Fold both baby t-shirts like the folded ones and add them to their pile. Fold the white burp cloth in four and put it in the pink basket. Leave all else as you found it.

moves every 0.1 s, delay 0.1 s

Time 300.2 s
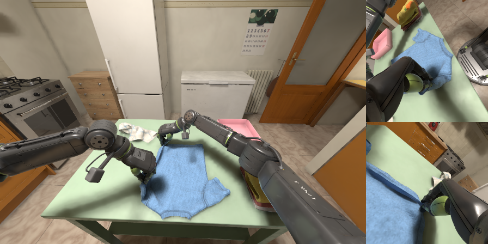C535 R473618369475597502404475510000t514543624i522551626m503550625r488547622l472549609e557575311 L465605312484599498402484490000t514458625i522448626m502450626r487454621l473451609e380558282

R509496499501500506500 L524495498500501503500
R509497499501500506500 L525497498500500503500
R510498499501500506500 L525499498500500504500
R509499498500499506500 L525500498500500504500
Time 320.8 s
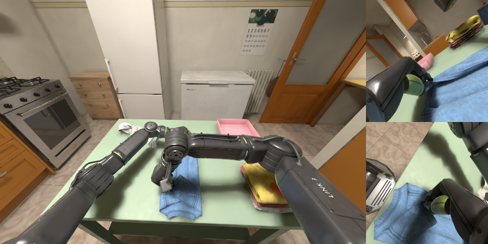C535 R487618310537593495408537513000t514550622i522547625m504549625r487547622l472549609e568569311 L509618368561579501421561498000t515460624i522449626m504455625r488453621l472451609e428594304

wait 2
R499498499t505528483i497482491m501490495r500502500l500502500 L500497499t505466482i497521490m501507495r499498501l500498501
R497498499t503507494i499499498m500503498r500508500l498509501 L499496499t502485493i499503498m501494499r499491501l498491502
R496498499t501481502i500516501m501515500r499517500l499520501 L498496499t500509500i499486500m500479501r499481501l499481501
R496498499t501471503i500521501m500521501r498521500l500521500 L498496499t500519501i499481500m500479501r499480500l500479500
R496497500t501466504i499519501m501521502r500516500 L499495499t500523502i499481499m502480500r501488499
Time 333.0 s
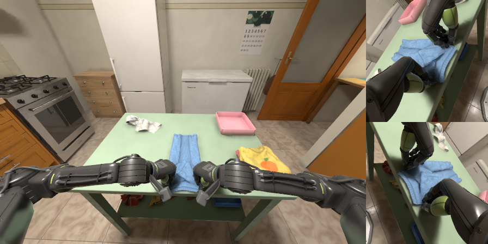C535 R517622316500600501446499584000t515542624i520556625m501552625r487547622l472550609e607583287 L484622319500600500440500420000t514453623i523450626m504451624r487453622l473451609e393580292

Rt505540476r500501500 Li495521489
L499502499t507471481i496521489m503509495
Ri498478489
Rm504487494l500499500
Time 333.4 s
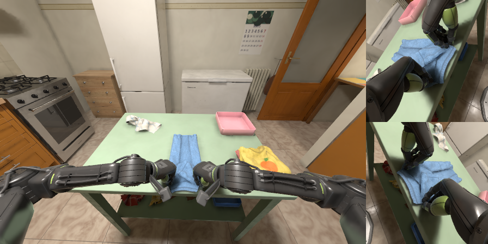C535 R517622316500600501446499584000t516543624i521556625m501552625r488547621l472550609e607583287 L484622319500600500440500420000t513444620i522451625m503452624r487453622l473451609e393580292

L499503499
R501503498t505539476
L499502499
R500503498
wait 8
R500499499 L499498500
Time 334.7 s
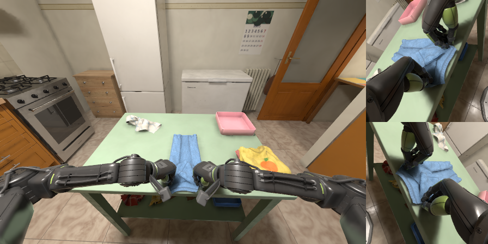C535 R517622317500600501446499584000t517543624i524556625m503551626r488547621l472549609e607583287 L484622319500600500440500420000t514444620i522451625m504452624r487453622l473451609e393581292

R500494499 L499493500
R500487501m502487493 L500487502t506474483i496521489m501509495
R500481504499500500500 L501482504499500500500
R500480507497500500500 L500480506497500500500
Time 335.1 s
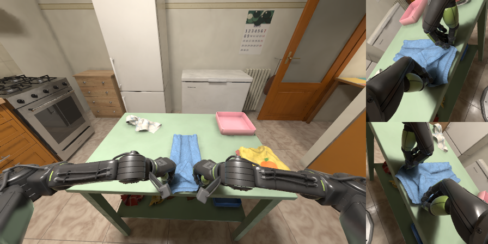C535 R517619317500600500446500584000t517544624i524556625m503551626r488547621l472549609e607582287 L484618319500600500440500420000t513443619i522452625m503452624r487453622l473451609e393579293

R500481508496500500500r500499500 L500481508495500500500
R500485507496500500500 L500485508496500500500
R500489506497500500500 L500490506497500500500
R500494503498500500500 L500494503t503506502i499502499m502499500r500496500l500496500
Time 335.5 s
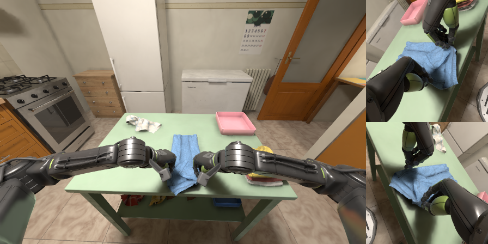C535 R517612320500600494446505584000t517544624i524556625m503550625r488547621l472549609e606577290 L484612322500600494440495420000t513443619i522452625m502453624r487453622l473451609e394575295

Lt502508504i500501499m502499501
hold
Lt500504501i500504498
Lt499510503i500501500m500499500
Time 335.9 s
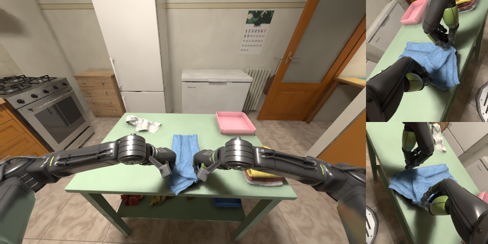C535 R517611320500600493446506584000t517544624i524556625m503550625r488546621l472549609e605576291 L484611323500600493440494421000t514445621i523450625m504451625r487449622l473448609e394574296

Lt498511503i500500501
L500500499t498510503i500500501m499499501
R501500499 L500501499t498510502i501500500
Lt497511502i501499500m499498501
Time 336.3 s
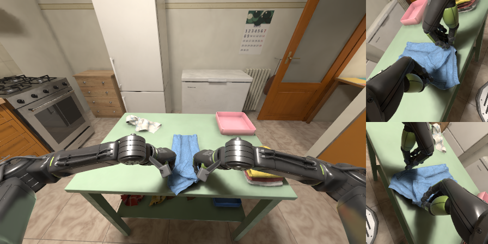C535 R517611320500600493446506584000t517544624i524556625m503550625r488546621l472549609e605576291 L484611323500600493440494421000t514447620i524450626m503452625r487449622l473448609e394574296

Lt497511502m500497501
Lt497508502
Lt497506502i501498501
Lt496507501i503496501m499496501l500499500
L500499498501499499500t496514502i503491502m498490502r500494501l499494501
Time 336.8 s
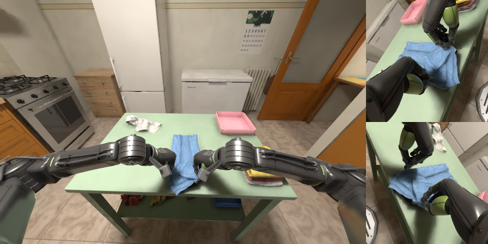C535 R517612320500600493446506584000t517544624i524556625m503550625r488546621l472549609e606576291 L484611323500600493440494421000t514448619i524452625m503453624r487449622l473448609e394574296

L501499496502498499500t495526503i503482504m498482503r500489500l498487501
L502499494503497500500t495532503i501477503m499478503r500480500l499481500
L503500493503496500500t499522502i499486501m500486501r499482501l500488500
L503501494504496499500t501510501i497492499m501491499r500490500l501492499
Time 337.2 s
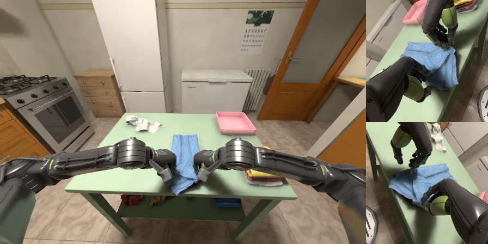C535 R517612320500600493446506584000t517544624i524556625m503550625r488546621l472549609e606576291 L485611322501600496442497418026t510474622i527433629m502434627r487434622l471432610e395575296

L503501494504496499500t502503501i499492499m501496499r500497499l501495499
L503501494505496499500t502500501i498493498m501497499
L503502494505496499500t502499501i498497499
L502503495503497499500t502499501i498501498m501500500
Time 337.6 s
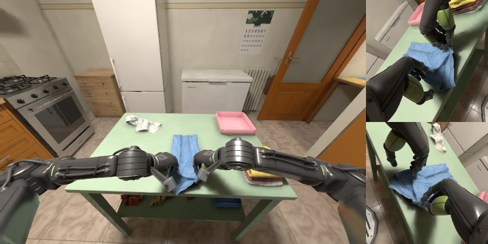C535 R517612320500600493446506584000t517544624i524556625m503550625r488546621l472549609e605576291 L486612320502600503447504415038t512480623i524425628m503428626r487428621l472426609e396577296

L502504497
L501505498i499502499
L501505498t501499500i499501499
L501505499
